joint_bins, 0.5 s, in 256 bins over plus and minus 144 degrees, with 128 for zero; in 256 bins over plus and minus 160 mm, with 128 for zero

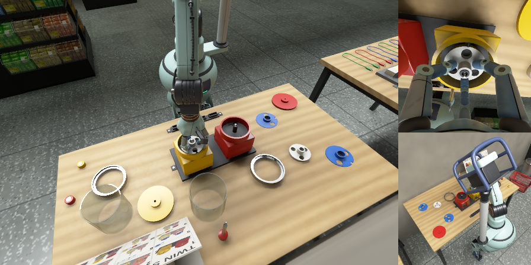R joints 21 34 102 2 40 91, 440 -185 133, -6 0 -100, -40 -92 3, 35, tips 0 -26 147, 22 13 146, -22 13 146. Torso joints 291. Base. Camera 877 -322 718, -61 24 -76, 39 92 -3

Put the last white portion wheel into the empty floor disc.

128 126 128 128 130 128 68 128 127 128 128 128 128 128 128 128 128 128 128 128
